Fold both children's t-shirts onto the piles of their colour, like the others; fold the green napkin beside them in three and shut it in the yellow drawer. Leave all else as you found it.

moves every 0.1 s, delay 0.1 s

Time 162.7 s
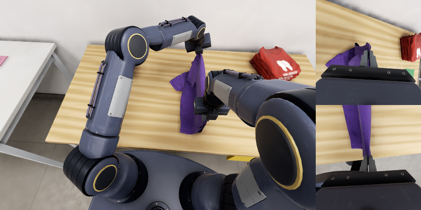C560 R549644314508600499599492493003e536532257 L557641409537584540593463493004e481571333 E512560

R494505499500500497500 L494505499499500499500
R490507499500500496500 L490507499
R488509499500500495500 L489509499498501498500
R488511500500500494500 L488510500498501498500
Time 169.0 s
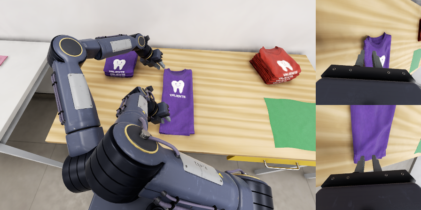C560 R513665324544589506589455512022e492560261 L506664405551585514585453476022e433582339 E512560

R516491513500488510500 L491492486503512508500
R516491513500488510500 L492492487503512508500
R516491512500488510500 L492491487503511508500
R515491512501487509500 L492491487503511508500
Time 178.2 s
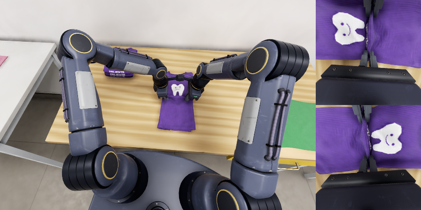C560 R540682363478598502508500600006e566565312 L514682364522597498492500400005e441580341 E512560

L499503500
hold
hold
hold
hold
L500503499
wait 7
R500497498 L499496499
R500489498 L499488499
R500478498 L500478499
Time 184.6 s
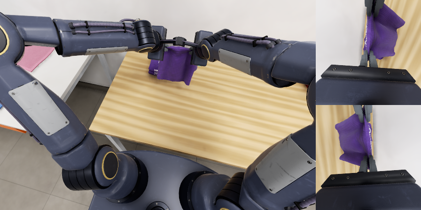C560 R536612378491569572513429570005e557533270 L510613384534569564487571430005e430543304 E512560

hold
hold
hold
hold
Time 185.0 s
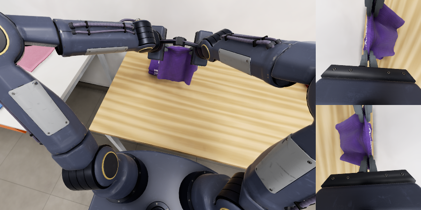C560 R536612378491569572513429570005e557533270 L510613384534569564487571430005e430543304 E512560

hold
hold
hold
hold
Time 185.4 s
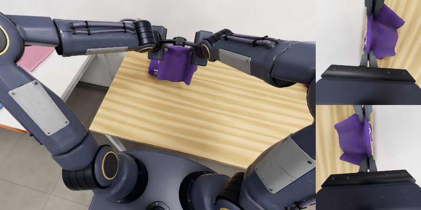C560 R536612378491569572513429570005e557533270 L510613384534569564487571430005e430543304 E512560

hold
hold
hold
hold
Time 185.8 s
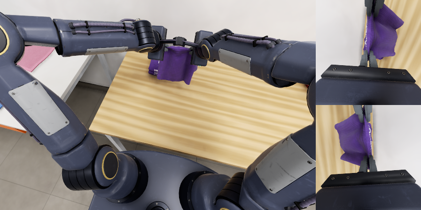C560 R536612378491569572513429570005e557533270 L510613384534569564487571430005e430543304 E512560

hold
R499499505501500500500 L499499505501500500500
R498498512503500499500 L498498512503500499500
R497497520504501499500 L497498521504501499500
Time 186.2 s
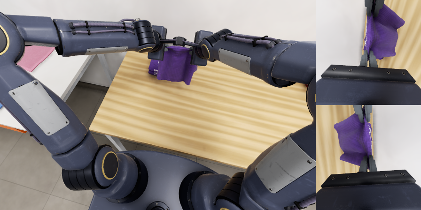C560 R536612380491568572513429569005e556534272 L510612385534568564487571431005e430544305 E512560

R495496525505501499500 L496497526505501499500
R496496528506501499500 L496496528506500499500
R496496529507500499500 L495496529506500499500
R496496528506500499500 L496496529506501499500
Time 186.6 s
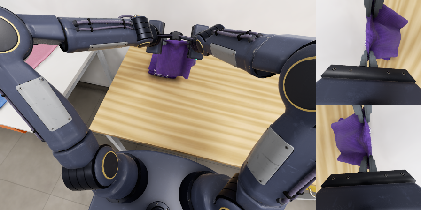C560 R534611393493562578512423563005e551537279 L508611398536562569488577437005e431547310 E512560

R495496527506501499500 L496496528506501499500
R495496527506501499500 L496496528506501499500
R495496528506501499500 L495496529506501498500
R497496528506501499500 L496496529506501498500
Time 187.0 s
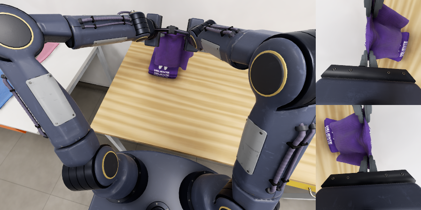C560 R532610404494557582512419557005e545542287 L506610409538557573488581443005e431551316 E512560

R498497528506501499500 L497496528506500499500e500514516
R499498527506501499500 L498498528506500499500e502515517
R499500527506500499500 L499500528506500499500
R500501528506500499500 L501500528506501499500
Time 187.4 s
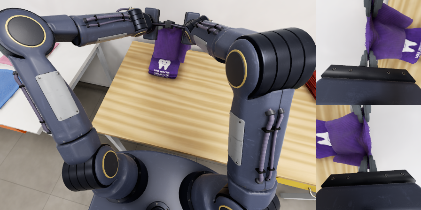C560 R531609416496550586511414551005e541548295 L505610422539550577489586449005e432557322 E512560

R501502528506500499500 L501501528506500499500
R501502528507501499500 L501501529506500498500
R502502527506501499500 L501502528506500498500
R501501527506500499500 L501501528506501499500
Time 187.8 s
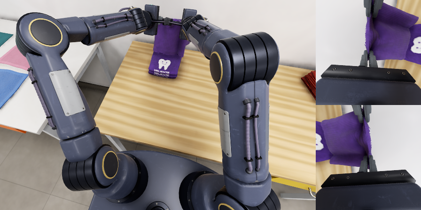C560 R531611428498543590510410543005e537557304 L505611434541543580491590456005e435563329 E512560

R502501528506500499500 L502501528506501499500e507523518
R502502528506501498500 L501502528506500499500e507525518
R502502527506501498500 L501502528506500499500
R500502524506500499500 L501500526505500499500
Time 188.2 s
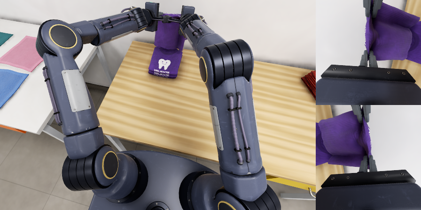C560 R532612441499536593508407536005e536568312 L506613447542536583492593464005e438572336 E512560

R501501520505500500500 L501500522505500499500
R501500515504500500500 L501500516504500499500
R501500510503500499500 L501500510503500499500
L500499504
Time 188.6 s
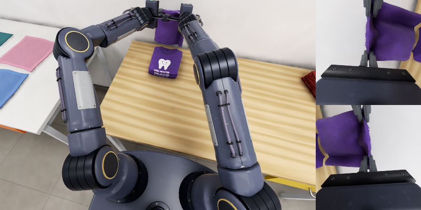C560 R532613449499531595508405531005e537577317 L506613456543531585493595469005e441580340 E512560

hold
R500498498
hold
hold
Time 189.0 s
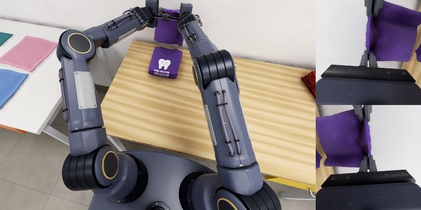C560 R532613450500530595507405530005e537577317 L506613457543530585493595470005e441580340 E512560

hold
R501499498
L501499498
hold
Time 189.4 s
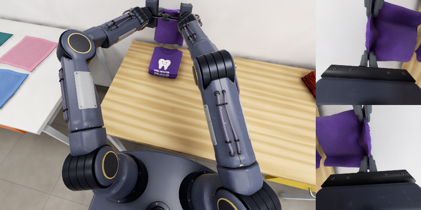C560 R532613450500530595507405530005e537577317 L506613457543530585493595470005e441580340 E512560

hold
hold
hold
L501499497
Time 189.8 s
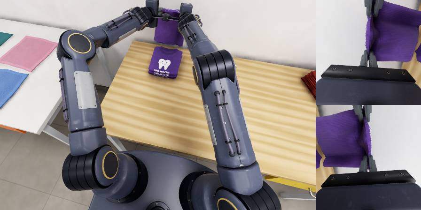C560 R532613450500530595507405530005e537577317 L506613457543530585493595470005e441580341 E512560

hold
hold
hold
hold
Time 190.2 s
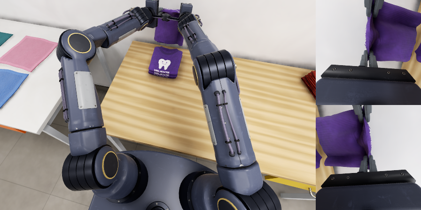C560 R532613450500530595507405530005e537577317 L506613457543530585493595470005e441580340 E512560

hold
hold
hold
hold
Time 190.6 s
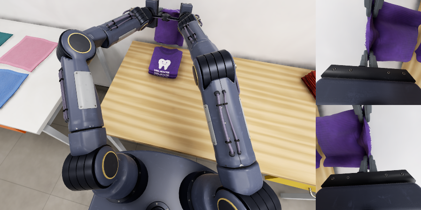C560 R532613450500530595507405530005e537577317 L506613457543530585493595470005e441580340 E512560

hold
hold
hold
hold
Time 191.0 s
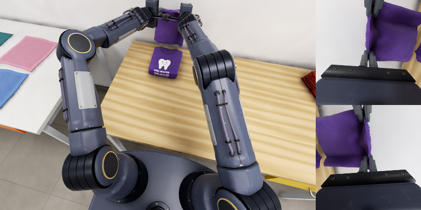C560 R532613450500530595507405530005e537577317 L506613457543530585493595470005e441580340 E512560

hold
R501502497 L501502497
R501506496 L501507496500501500500
R500511495501501500500 L501511494e499504502
R500515494 L501515493501501500500e494509503
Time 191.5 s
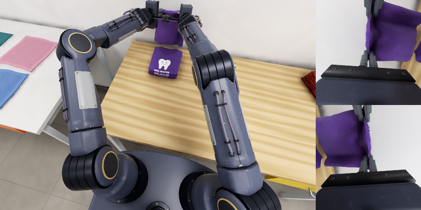C560 R532615450500530595507405530005e535578317 L506615456543531585493595469005e440580340 E512560

R500516492501501501500 L501516492e488517504
R500515491500501501500 L501517491500501500500e484523505
R500515491 L499515491
R500513490500501500500 L499514491
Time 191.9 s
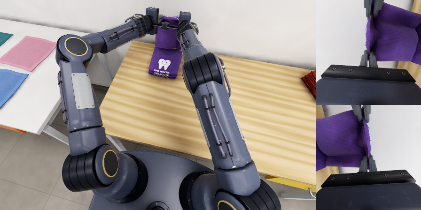C560 R532622447501530595508405530005e528579316 L506623453544531584493595469005e434588342 E512560

R500515488 L499514489500501501500
R499513488499500500500 L499512488
R498512488 L499512487499500500500
R498513487499500500500 L498513486
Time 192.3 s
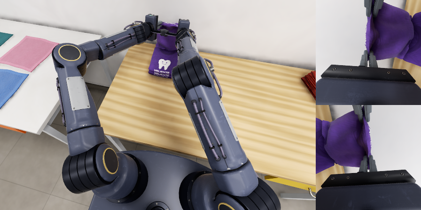C560 R531629443501531595508405531005e523580314 L505629449545531584491595469005e428595342 E512560

R498513486 L498513486
R498513486499500500500 L498513486499500501500
R498513486499500501500 L498512487
R499512487499500501500 L498512487
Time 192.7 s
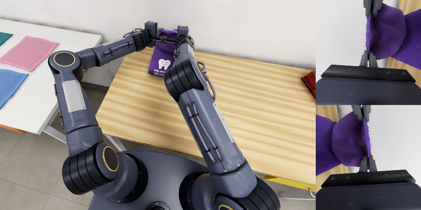C560 R530635437501532595509406532005e518581312 L504635444544533583491594467005e423600341 E512560

R498512487 L498514487499500500500
R498513487499500500500 L498513487499500500500
R498513486 L498513486
R498513486499500500500 L498512486499500500500
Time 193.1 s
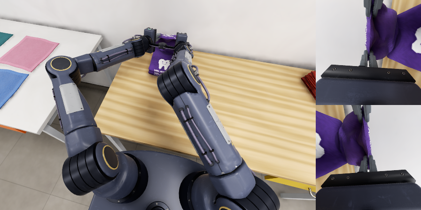C560 R529641432501534594509406534005e513582310 L503641438544534583491594466005e418606339 E512560

R498512487 L498512487
R498512487499501501500 L499512487499500501500
R498513486 L498513486499500501500
R497512486499500500500 L498511486499500501500
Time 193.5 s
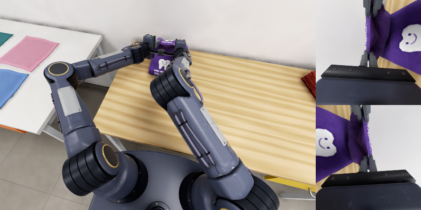C560 R528646427501535594510407535005e509584307 L502646434544536582490593465005e415610338 E512560

R497511486498499500500 L497512485498500500500
R498511486 L498511485
R498511485498500501500 L498511485499500501500
R498511485 L498510486499500501500
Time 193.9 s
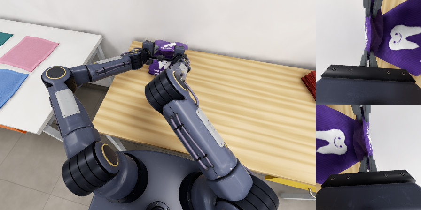C560 R526652421500538593510408538005e506584305 L500652427544538582490592462005e412613336 E512560

R497510486498500501500 L497511485498500500500
R497511486 L497511485498500500500
R498511485498500500500 L498510485498500501500
R498511485 L498511485
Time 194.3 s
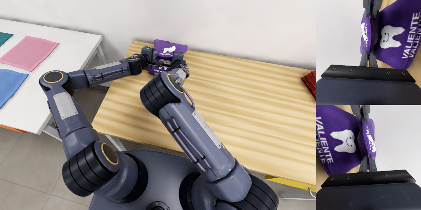C560 R525656416500540592511409540005e503585303 L499657422543540581490591460005e409616334 E512560

R497510485499499501500 L498510484498500501500
R497510485498499501500 L497510484
R498509484 L497509485
R497509484499500500500 L498509484499499500500
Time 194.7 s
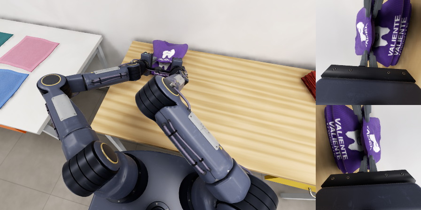C560 R524661410499542591511410542005e500585301 L498661416543543580489590458005e406619332 E512560

R497508485499500500500 L497508485
R498506488 L498506487499500500500
R499505490499499500500 L498504490
R499503493 L499503492
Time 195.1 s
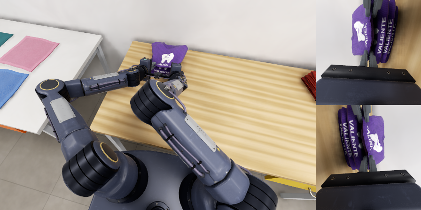C560 R522664404499543590511410543005e498586299 L496665411542544579489589457005e403622330 E512560

R500501496
hold
hold
hold
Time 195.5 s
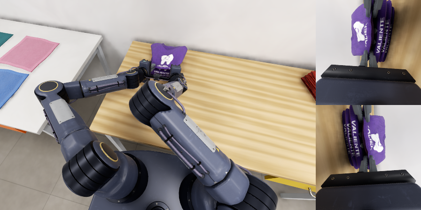C560 R522665403498544590511411544005e498586299 L496665409542544579489589456005e403622329 E512560

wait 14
R501499499500500501515 L501499499500500500515
R501498499 L501498499
R501497498500500500500 L501497499
R500496498 L501496499
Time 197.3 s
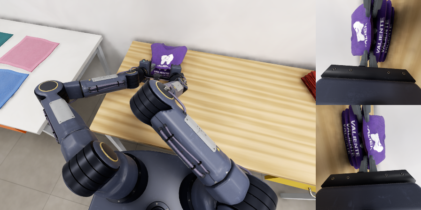C560 R522665403498544590511411544011e498585299 L496665409542544579489589456007e403622329 E512560

L501496499
R500498499 L501498498
hold
hold
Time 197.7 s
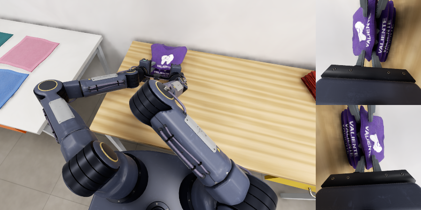C560 R522664403498544590511411544020e498585299 L496664409542544580489589457019e403621329 E512560

hold
hold
R501500499
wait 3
R501497494 L498497494
R501494488 L496494489
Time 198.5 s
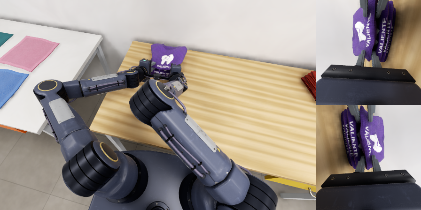C560 R522664402498544590511411544020e498584298 L496664408542544579489589456020e402621329 E512560

R501490481 L492490484
R502488478 L490488482
R507487482499500501500 L487487486498500500500
R512488488497499502500 L486488494496501501500
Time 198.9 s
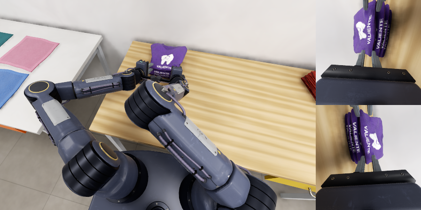C560 R523659395498544590511411544020e497578294 L491659402542545579489589455020e397616325 E512560

R519490495495498502500 L484490504494502501500
R522490500494498503500 L483490510493503500500
R523490502494498503500 L482489513493503500500
R524489502494498503500 L482490513493503500500
